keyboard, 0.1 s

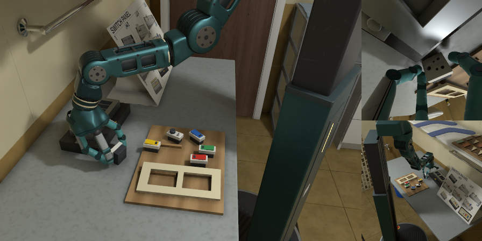R -180 545 577, 33 93 -17, 94 -32 8, 37, tips 0 -9 153, 55 32 152, -8 4 153. Base. Camera 572, 1 59 81, 100 -2 0

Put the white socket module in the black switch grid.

> x1
